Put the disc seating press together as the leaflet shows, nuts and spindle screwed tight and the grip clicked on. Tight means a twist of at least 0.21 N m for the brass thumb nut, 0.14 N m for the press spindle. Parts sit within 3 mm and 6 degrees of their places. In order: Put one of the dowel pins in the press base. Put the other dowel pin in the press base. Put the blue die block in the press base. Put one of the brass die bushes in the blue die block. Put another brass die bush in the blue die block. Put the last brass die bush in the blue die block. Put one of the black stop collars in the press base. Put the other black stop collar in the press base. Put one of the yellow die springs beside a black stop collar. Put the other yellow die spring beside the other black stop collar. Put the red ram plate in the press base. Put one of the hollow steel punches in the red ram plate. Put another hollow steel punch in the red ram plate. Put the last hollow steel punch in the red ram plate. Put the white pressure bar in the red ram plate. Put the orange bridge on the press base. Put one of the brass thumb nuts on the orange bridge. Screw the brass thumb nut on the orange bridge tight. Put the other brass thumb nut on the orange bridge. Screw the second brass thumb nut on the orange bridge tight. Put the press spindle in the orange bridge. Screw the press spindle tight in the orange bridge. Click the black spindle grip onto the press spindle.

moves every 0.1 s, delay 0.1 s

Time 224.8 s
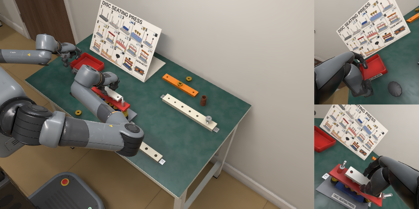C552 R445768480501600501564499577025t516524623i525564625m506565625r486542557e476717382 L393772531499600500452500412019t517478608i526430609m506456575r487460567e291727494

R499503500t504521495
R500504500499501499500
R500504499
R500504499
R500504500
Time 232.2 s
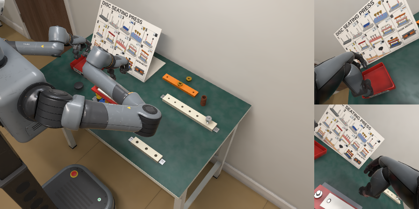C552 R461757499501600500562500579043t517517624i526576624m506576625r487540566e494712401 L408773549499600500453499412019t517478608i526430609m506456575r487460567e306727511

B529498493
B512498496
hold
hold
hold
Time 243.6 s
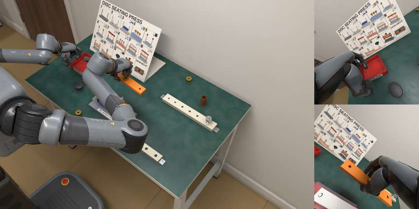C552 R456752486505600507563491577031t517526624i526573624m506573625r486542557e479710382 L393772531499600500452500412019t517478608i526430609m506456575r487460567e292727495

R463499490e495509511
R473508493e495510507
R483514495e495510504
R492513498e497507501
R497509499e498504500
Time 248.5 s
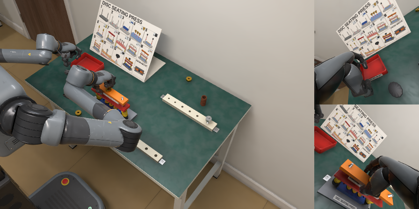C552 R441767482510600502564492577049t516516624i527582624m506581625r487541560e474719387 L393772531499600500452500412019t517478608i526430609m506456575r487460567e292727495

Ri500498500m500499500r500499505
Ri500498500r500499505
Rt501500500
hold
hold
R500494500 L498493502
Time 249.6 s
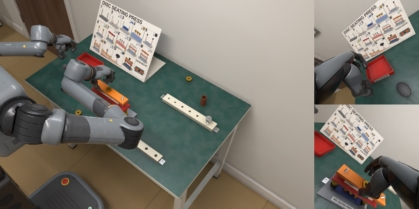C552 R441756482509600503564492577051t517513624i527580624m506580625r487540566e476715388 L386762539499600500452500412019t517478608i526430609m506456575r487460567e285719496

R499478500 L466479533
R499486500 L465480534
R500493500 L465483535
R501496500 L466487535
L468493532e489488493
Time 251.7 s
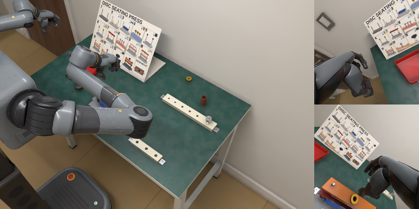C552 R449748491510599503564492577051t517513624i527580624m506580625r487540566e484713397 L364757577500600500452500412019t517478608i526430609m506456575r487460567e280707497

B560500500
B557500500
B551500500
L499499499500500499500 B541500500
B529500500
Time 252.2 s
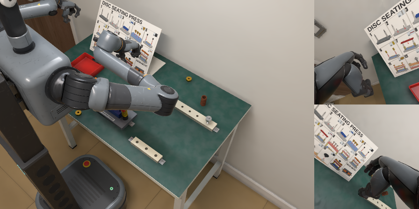C552 R472749515509600502564492577051t517513624i527580624m506580625r487540566e507713422 L387758601499600500452499412019t517478608i526430609m506456575r487460567e304707522

B514500500
hold
hold
hold
hold
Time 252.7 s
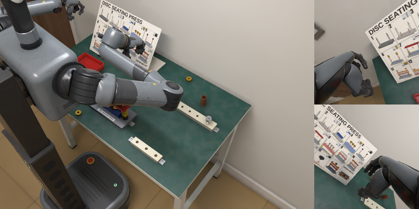C552 R474748516510599503564492577051t517513624i527580624m506580625r487540566e510713425 L388757602500600500452500412019t517478608i526430609m506456575r487460567e306707525

hold
hold
hold
hold
hold
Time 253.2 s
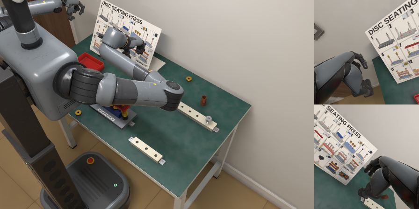C552 R474749517510600503564492577051t517513624i527580624m506580625r487540566e510713425 L389757603500600500452500412019t517478608i526430609m506456575r487460567e306707525

R504494501t500501500i500499500m500499500
R509489502500499500500
R518491503500498501500t500507499i500497500m500496499r500500499
R528497505500496501500t500502500i500498500m500498500r500500501
R537508506500495501500t500505500i500497500m500497500r500500501
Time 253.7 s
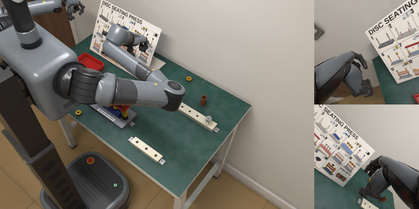C552 R482745519509600503561493579044t517517623i526578625m506577624r487540566e512710421 L389757603500600500452500412019t517478608i526430609m506456575r487460567e306707525

R542518507500494501500t501512498i499493499m500493499r500500498
R543525508500494502500t500503500i500498500m500498500r500500499e503495482
R542528508500493502500t499496500i500501500m500502500r500500501
R540531507500493502500t499493501
R539532506500492501500r500500501
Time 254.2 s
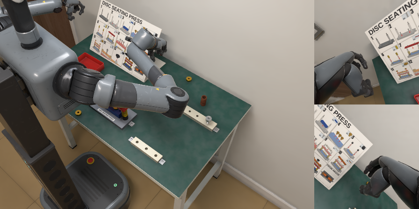C552 R504759523505600502551496586041t517519623i526575624m506576624r487540567e513708413 L389757603500600500452500412019t517478608i526430609m506456575r487460567e306707525

R538533507500492501500
R538534507500493502500
R538535507500493502500
R538534507500492501500
R537533507500493501500e499501517
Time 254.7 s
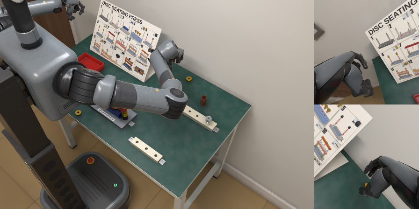C552 R525777527502600501538499592043t517517624i526576624m506577624r487540567e512710415 L389757603500600500452500412019t517478608i526430609m506456575r487460567e306707525

R536532507500494501500
R533529507500495501500
R528526506500496500500
R520522504500497500500
R514520502500498500500
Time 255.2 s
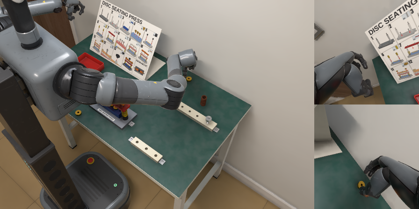C552 R541792530500600500530500595043t517517624i526576624m506577624r487540567e510711427 L389757603500600500452500412019t517478608i526430609m506456575r487460567e306707525

R507514502
R502510501
R500506500
hold
R500501500
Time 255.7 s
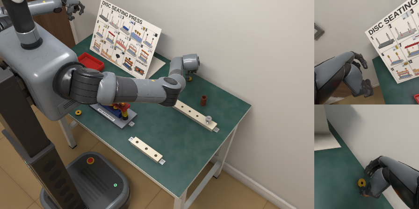C552 R543797531500600500529500596043t517517624i526576624m506577624r487540567e508713430 L389757603500600500452500412019t517478608i526430609m506456575r487460567e306707525

hold
R500500500
hold
R500500500
R500505499
R500511499500499499500
R499513499
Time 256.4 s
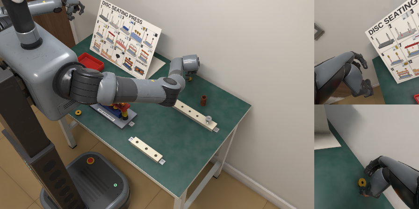C552 R543799531501600500528500596043t517517624i526576624m506577624r487540567e507715431 L389757603500600500452500412019t517478608i526430609m506456575r487460567e306707525

R499512500
R500508500
R500504500
R501502499
hold
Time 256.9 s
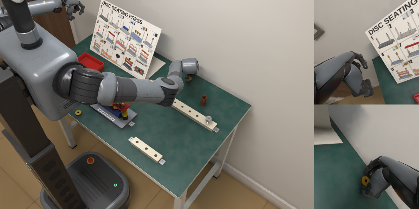C552 R543803531501600500528500596043t517517624i526576624m506577624r487540567e506716432 L389757603500600500452500412019t517478608i526430609m506456575r487460567e306707525

R500501500
hold
hold
hold
Rt500506500i500496500m500496500
hold
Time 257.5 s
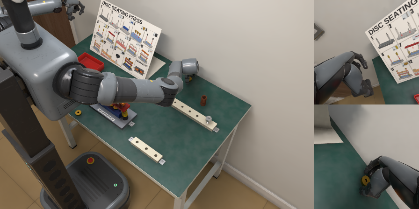C552 R543804531501600500528500596042t517518624i526576624m506576624r487540567e506717432 L389757603500600500452500412019t517478608i526430609m506456575r487460567e306707525

Rt500505500i500496500m500496500
Rt500504500i500496500m500496500
Rt500504500i500496500m500496500
Rt500504500i500496500m500496500
Rt500499500i500496500m500496500
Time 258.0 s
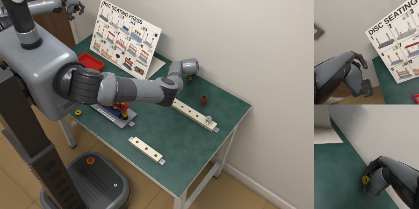C552 R543803530501600500528500596027t517526624i525568624m506569624r487540567e506717432 L389757603500600500452500412019t517478608i526430609m506456575r487460567e306707525

Ri500496500m500496500
Rt500501500i500501500m500501500
Rt501509498i500499499m500498499r500500499
Rt501516496i500495498m500495498r500500497
Rt502518495i499492498m500492497
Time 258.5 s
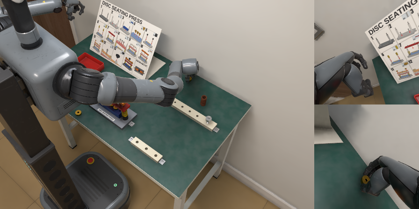C552 R543803531501600500528500596024t517527623i525567624m506567624r487540566e506717432 L389757603500600500452500412019t517478608i526430609m506456575r487460567e306707525

Rr500500497
Ri499491498m500491497r500500497
Rt501515496r500500497
Rr500500497
Rm500492497r500500497
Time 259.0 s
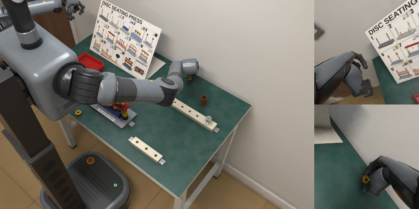C552 R543804531501600500528500596022t517528623i525566624m506566624r487540561e506717432 L389757603500600500452500412019t517478608i526430609m506456575r487460567e306707525

R500496500
R500489499r500501498
R503482495
R506476489
R509471483r500501499e514480477
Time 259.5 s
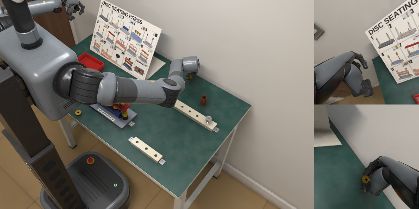C552 R544798529501600500528500596022t517528623i525566624m506566624r487541558e508715430 L389757603500600500452500412019t517478608i526430609m506456575r487460567e306707525

R510467478
R511467477
R511471478
R511479480
R510488482
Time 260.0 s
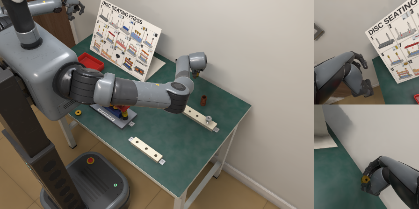C552 R550782518502600500528499596022t517528623i525566624m506566624r487542557e514704416 L389757603500600500452500412019t517478608i526430609m506456575r487460567e306707525

R507497486
R504504492
R501506497
R500504499
hold
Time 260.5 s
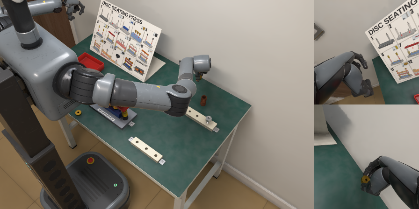C552 R552782513501600500528500596022t517528623i525566624m506566624r487542557e515702411 L389757603500600500452500412019t517478608i526430609m506456575r487460567e306707525

hold
R500500500
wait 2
B498500500
B491500500
B480500500
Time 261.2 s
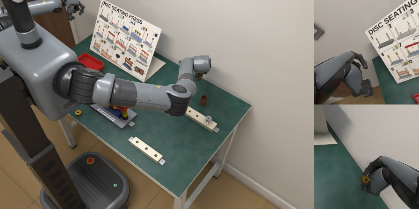C552 R552783512501600500528500596022t517528623i525566624m506566624r487542557e514702410 L389758602500600500452500412019t517478608i526430609m506456575r487460567e305707524

B469500500
B460500500
B452500500
B445500500
B439500499
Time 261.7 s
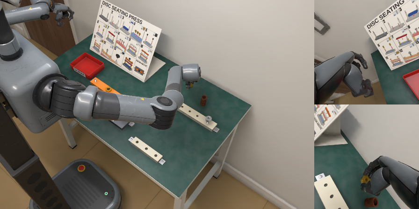C552 R538782498501600500528500596022t517528623i525566624m506566624r487542557e503702398 L375757588500600500452500412019t517478608i526430609m506456575r487460567e294707512

B435500499
B433500499
B433500500
B434500500
B436500500
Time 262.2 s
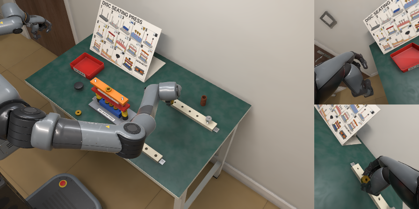C552 R513782472501600500528500596022t517528623i525566624m506566624r487542557e478702373 L350757561500600500452500412019t517478608i526430609m506456575r487460567e270707486

B441500500
B447500500
B455500500
B464500500
B474500500
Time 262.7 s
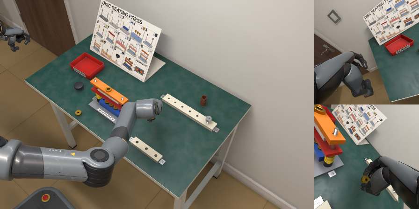C552 R492781449501600500528499596022t517528623i525566624m506566624r487542557e455702348 L329757539500600500452500412019t517478608i526430609m506456575r487460567e246707462

B484500500
B493500500
hold
hold
hold
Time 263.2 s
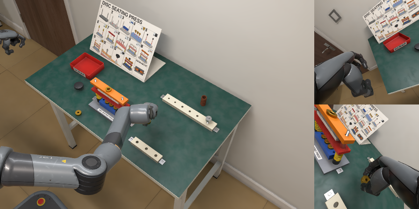C552 R490782447501600500528500596022t517528623i525566624m506566624r487542557e452702345 L326757537500600500452500412019t517478608i526430609m506456575r487460567e243707458

hold
R499498499
R498492501500499500500
R496485503500498500500
R489477507500497500500
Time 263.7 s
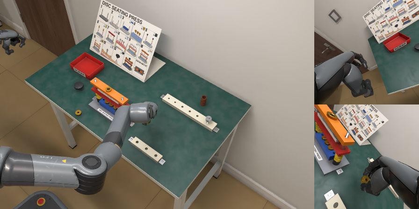C552 R489779447501600500527500596022t517528623i525566624m506566624r487542557e452701344 L326757536500600500452500412019t517478608i526430609m506456575r487460567e243707458

R482472511500495500500
R476466515500493500500
R473463518500492500500
R470462520500491500500
R469464520500491500500
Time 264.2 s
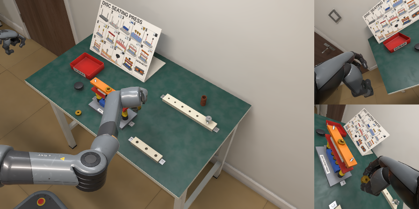C552 R476761455502600501515499599022t517528623i525566624m506566624r487542557e454694345 L326757536500600500452500412019t517478608i526430609m506456575r487460567e243707458

R470470520500492500500e502487512
R472479519500493501500
R477495515499495501500
R484509510500497500500
R492513505
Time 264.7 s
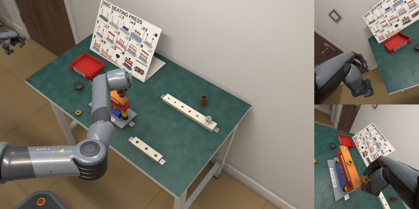C552 R462754464501600500503500600022t517528623i525566624m506566624r487542557e454692351 L326757536500600500452500412019t517478608i526430609m506456575r487460567e243707458

R498510501
R500505500
R500503499
hold
hold
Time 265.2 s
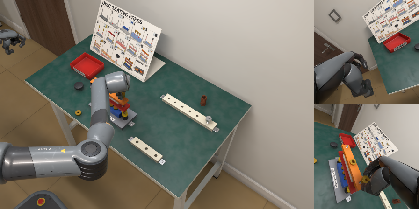C552 R461757464501600501503499600022t517528623i525566624m506566624r487542557e453694352 L326757536500600500452500412019t517478608i526430609m506456575r487460567e243707458

hold
hold
hold
R501499500
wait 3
R500501500500500501500
R500502501
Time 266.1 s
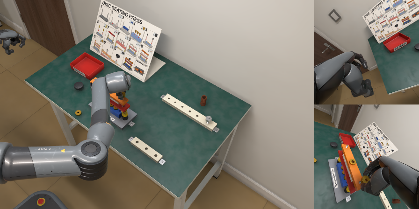C552 R462757464501600501503499600022t517528623i525566624m506566624r487542557e453694352 L326757536500600500452500412019t517478608i526430609m506456575r487460567e243707458

R500503501500500501500
R500503500
R500504499
R500504499
R500503500
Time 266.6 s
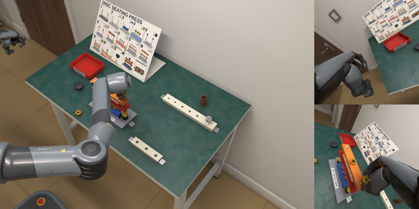C552 R462759464500600501503499600022t517528623i525566624m506566624r487542557e453695352 L326757536500600500452500412019t517478608i526430609m506456575r487460567e243707458

R500502500
hold
hold
hold
R499503500
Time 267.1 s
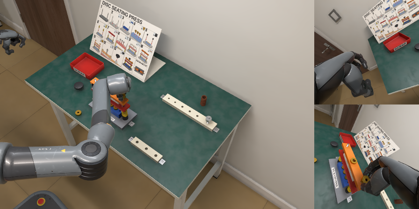C552 R462760465500600501503499600022t517528623i525566624m506566624r487542557e453695352 L326757536500600500452500412019t517478608i526430609m506456575r487460567e243707458

R499506500499499500500
R500505500
R500503500
R500502499
R500502499
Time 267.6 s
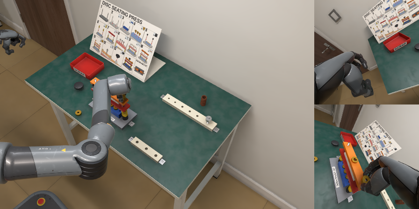C552 R462762465500600500502500600022t517528623i525566624m506566624r487542557e453696353 L326757537500600500452500412019t517478608i526430609m506456575r487460567e243707458

R500502499
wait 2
Rt501508498i500496499m500496499
R500501499t500501500i500499500m500499500
Rt500499500i500501500m500501500
Rt500498500i500502500m500502500
R500502500t500498500i500502500m500502500
R500503501500501500500t500497500i500502500m500502500
R501502501t500491500i501508500m500508500r500499503
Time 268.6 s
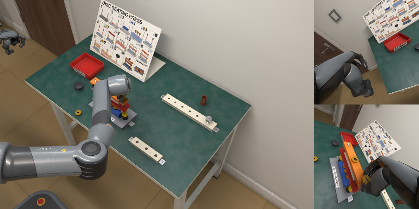C552 R462762465500600500503500600027t517525623i526569624m506569624r487542557e453697353 L326757536500600500452500412019t517478608i526430609m506456575r487460567e243707458

R501501501t500491500i501509500m500508500r500499505
Rm500506500r500499505
Rr500499506
R500500500
Rr500500503
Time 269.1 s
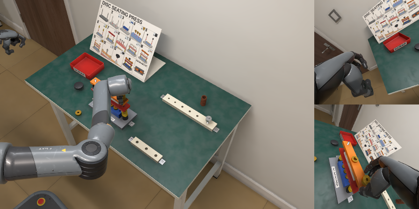C552 R462763465500600500503500600045t516516623i526578624m506577624r487540564e453697354 L326757536500600500452500412019t517478608i526430609m506456575r487460567e243707458

R500500501
R500500508
R498499515
R492499517
R488499516
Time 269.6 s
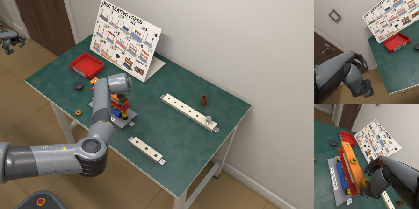C552 R461763469500600499503501600050t516511623i526578624m506577624r487540566e452698358 L326757536500600500452500412019t517478608i526430609m506456575r487460567e243707459

R491499519t502507500
R500499521t502511500
R510499518t499513500
R519500511t497512499
R522501500t495507499e499496503
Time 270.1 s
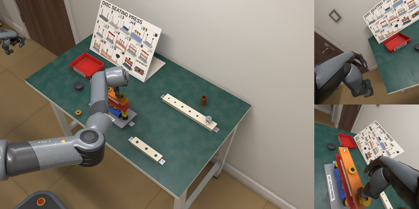C552 R460763478500600500503500600044t520518624i526578624m506577624r487540566e449699367 L326757537500600500452500412019t517478608i526430609m506456575r487460567e243707458

R518500490t496502499e502496494
R512499481t497498500e505496485 L501499498
R503500478t499495501
R492501482t501492501
R482501489t502491501
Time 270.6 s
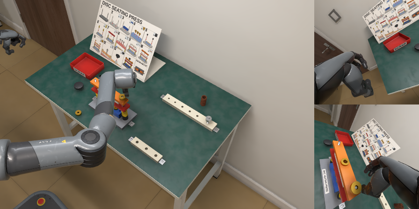C552 R467763472500600500503500600038t514523622i526578624m506577624r487540566e451697362 L327757536500600500452500412019t517478608i526430609m506456575r487460567e243707459

R477500500t504493501 L498499500
R478500509t506497501
R484500517t506502501
R493499523t505506500
R505499522t503510500
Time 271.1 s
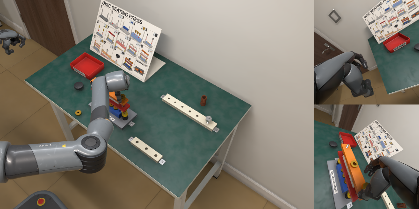C552 R459763471500600500503500600055t517506624i526578624m506577624r487540566e451698360 L326757536500600500452500412019t517478608i526430609m506456575r487460567e243707459

R515499515t500512500 L501501501
R521499504t497510499 L502500500
R521500494t495505499
R516500484t495501500 L502499498
R509500478t496496500
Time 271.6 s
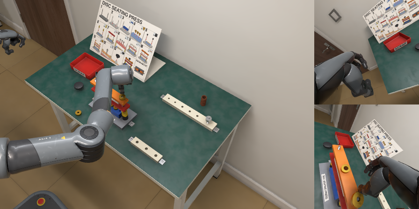C552 R465763477500600500503500600038t519524623i526578624m506577624r487540566e450698365 L326757537500600500452500412019t517478608i526430609m506456575r487460567e243707458

R497501478t497492501e507495480
R486502483t499488501 L500499499
R479501494t502488501
R476500506t505492501 L497499500
R481499515t506497501 L497501501
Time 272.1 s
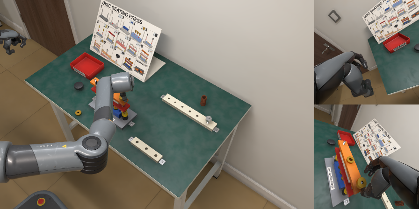C552 R464763469500600500503500600047t512514623i526578624m506577624r487540566e452697358 L327757536500600500452500412019t517478608i526430609m506456575r487460567e243707459

R489499521t506503501 L498501502
R501499522t504508500 L499501502
R511499518t501511500
R518499509t497512500 L501500500
R523499499t496510500 L503499500
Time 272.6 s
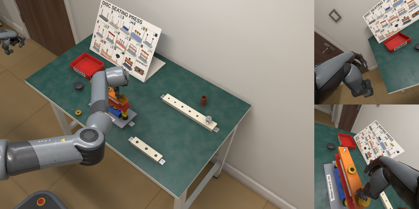C552 R460763478500600499503501600050t524512624i526578624m506577624r487540566e449698367 L325757537500600500452500412019t517478608i526430609m506456575r487460567e243707458

R520500489t494505499 L503499499
R514501480t493500499 L503499499
R502501477t494495500
R491501479t496490501
R482501489t500488501
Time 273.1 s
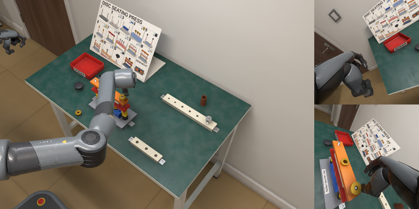C552 R467763472500600500503500600035t514526622i526578624m506577624r487540566e451697361 L327757537500600500452500412019t517478608i526430609m506456575r487460567e243707459

R478500501t502490501e500500498 L498500499
R479500512t505495501e498500508 L497501500
R485500519t506500501e497500517
R496500522t506506501 L498501502
R506499522501499500500t504511500
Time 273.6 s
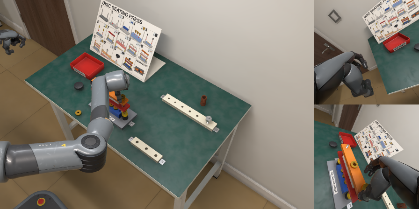C552 R458763473500600499503501600058t517503623i526578624m506577624r487540566e451698363 L326757536500600500452500412019t517478608i526430609m506456575r487460567e243707458

R515499514t500515500
R522499504t496513500 L502500500
R522500492t495508500 L503499499
R517500483t494502500 L503499498
R506500478t495498500 L502499499
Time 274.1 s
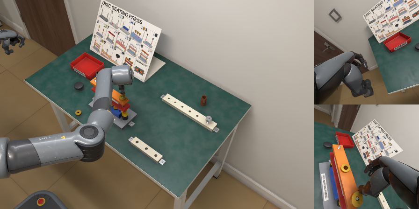C552 R465763478500600500502500600040t520522624i526578624m506577624r487540566e450698366 L326757537500600500452500412019t517478608i526430609m506456575r487460567e243707458

R495501478t496493500
R485501486t499490500
R479501496t502490501
R477500508t504493501 L498500500
R482500516t506498501
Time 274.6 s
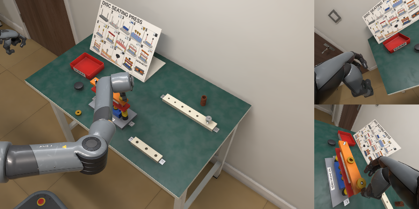C552 R463763469500600500503500600047t511514623i526578624m506577624r487540566e452697357 L327757536500600500452500412019t517478608i526430609m506456575r487460567e243707459

R491499522t507504500 L497501501
R500499523t506510500
R511499518t502515500
R516500510t498515500
R503500502t496510499e500496502 L503500500
